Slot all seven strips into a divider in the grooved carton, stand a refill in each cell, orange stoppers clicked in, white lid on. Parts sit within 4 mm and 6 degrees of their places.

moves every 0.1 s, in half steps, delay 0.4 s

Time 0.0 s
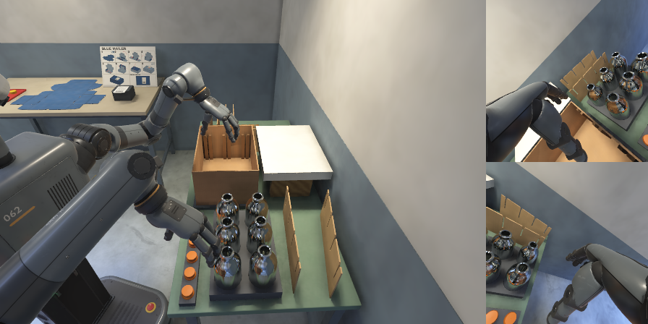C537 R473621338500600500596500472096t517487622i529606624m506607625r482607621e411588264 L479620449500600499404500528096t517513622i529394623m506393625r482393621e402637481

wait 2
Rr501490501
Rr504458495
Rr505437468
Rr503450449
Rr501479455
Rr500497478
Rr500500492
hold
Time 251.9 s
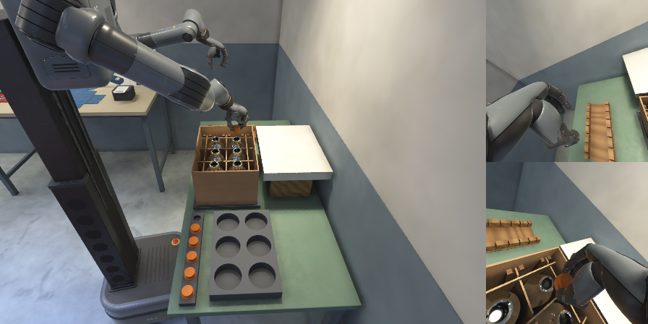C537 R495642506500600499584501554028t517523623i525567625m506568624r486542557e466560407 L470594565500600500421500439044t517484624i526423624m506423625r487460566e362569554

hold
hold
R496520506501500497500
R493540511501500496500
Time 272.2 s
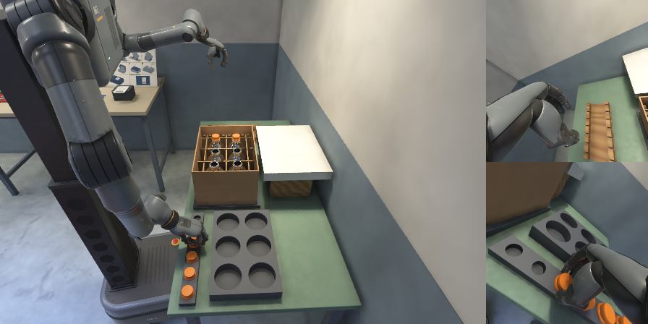C537 R459696392500600500600500506031t516521624i525568625m506568625r487540567e435571347 L470594565500600500421500439044t517484624i526423624m506423625r487460566e362569554

R500480500t501512498i499493499m500493498r500500497
R503458501t501512498r500500497
R507434514r500500497e518458473
R513416531t501514497i499493498m500492497r500500497e525450474
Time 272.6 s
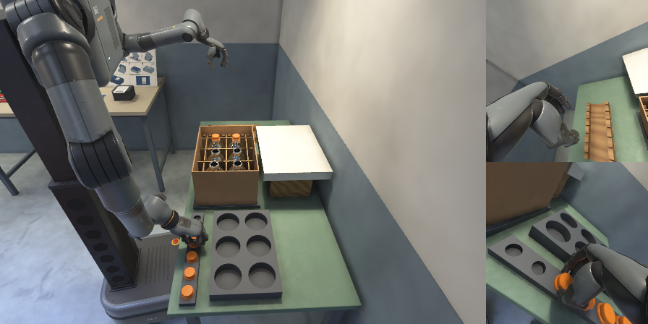C537 R459696392500600500600500506029t516523623i525568624m506568625r487540564e435571347 L470594565500600500421500439044t517484624i526423624m506423625r487460566e362569554

R521402548t502516497i499492498e526450478
R525396559t502517496m500491497r500501498e526454483
R528396567t502518496e526460491
R531396570r500501499e530466500
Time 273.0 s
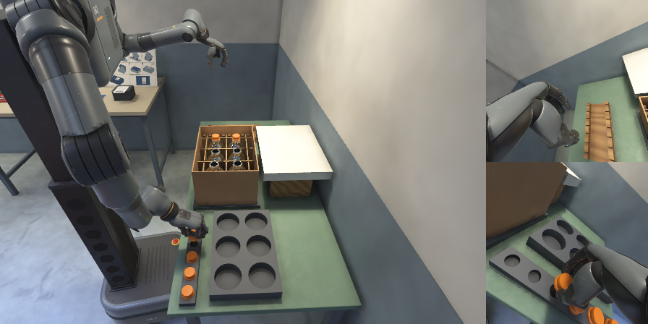C537 R460685394500600500600500506029t516522623i525567625m506567625r487540560e437565343 L470594565500600500421500439044t517484624i526423624m506423625r487460566e362569554

R533406575r500501499e531478510
R534416585e536492525
R539430599e542508542
R542446606e546520558
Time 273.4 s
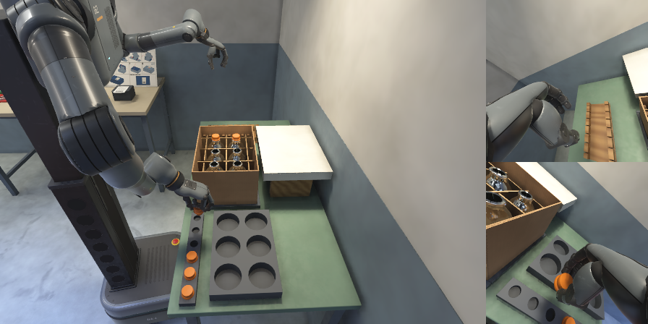C537 R465662407500600500600500506028t516523623i525567625m506567625r487541558e442555339 L470594565500600500421500439044t517484624i526423624m506423625r487460566e362569554

R545464611e547530575
R547478615e545534586
R547490617e540534596
R547496617e534530603
